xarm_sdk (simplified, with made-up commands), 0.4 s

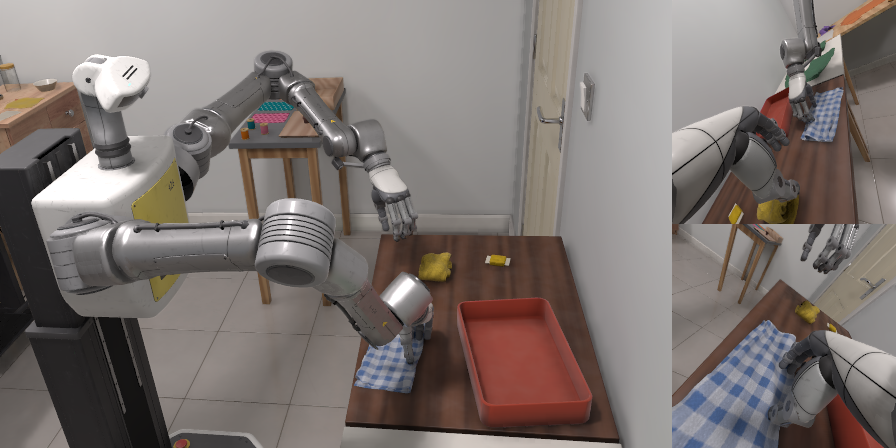R 601 21 797, 1 2 -100, 13 99 3, 58, tips 13 14 134, 25 89 136, 7 89 135, -11 89 132. L 547 273 933, 9 -12 -99, -56 81 -15, 55, tips 13 -16 134, 25 -86 136, 7 -87 135, -11 -87 131. Base. Camera 670 -1062 1681, -17 86 -47, 99 15 -8
right.set_servo_cartesian([601.2, 20.8, 796.8, 178.5, 0.3, 172.5])
right.set_gripper_position(478)
right.move_thumb(12.6, 14.2, 134.3)
right.move_index(25.3, 88.7, 135.7)
right.move_middle(6.7, 88.7, 135.4)
right.move_ring(-11.3, 89.2, 131.7)
left.set_servo_cartesian([546.6, 273.5, 932.9, -171.6, 0.2, -145.3])
left.set_gripper_position(447)
left.move_thumb(12.8, -15.6, 134.1)
left.move_index(25.1, -86.2, 135.6)
left.move_middle(6.8, -86.6, 135.2)
left.move_ring(-11.4, -86.8, 131.2)
base.move(0.0, 0.0, 0.0)

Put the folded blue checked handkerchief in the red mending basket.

right.set_servo_cartesian([601.0, 21.0, 793.2, 178.4, 0.3, 172.4])
right.set_gripper_position(300)
right.move_thumb(13.6, 20.6, 134.3)
right.move_index(25.3, 81.9, 135.7)
right.move_middle(6.7, 81.7, 135.5)
right.move_ring(-11.2, 82.3, 131.7)
left.set_servo_cartesian([547.3, 273.6, 932.3, -171.7, 0.1, -145.3])
left.move_thumb(13.0, -16.1, 134.1)
left.move_index(25.1, -85.5, 135.6)
left.move_middle(6.8, -85.8, 135.2)
left.move_ring(-11.4, -87.0, 131.3)
base.move(0.0, -0.1, 0.0)
